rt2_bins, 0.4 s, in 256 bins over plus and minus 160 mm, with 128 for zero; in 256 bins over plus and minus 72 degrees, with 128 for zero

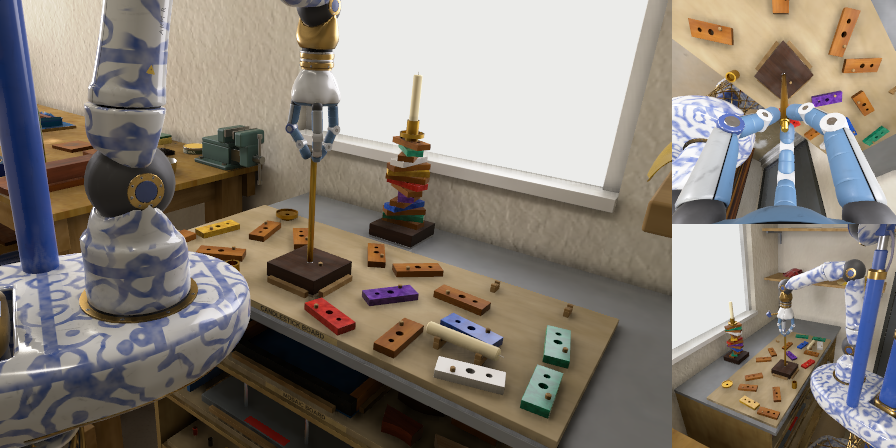R 401 129 271, 1 0 -100, 60 -80 0, 12, tips 0 -14 146, 14 4 147, -9 10 146. Base. Camera -49 -721 499, 48 80 -36, 87 -49 5

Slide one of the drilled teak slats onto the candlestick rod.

0 128 128 128 128 128 128 176 128 117 128 137 136 128 116 132 128 128 128 128
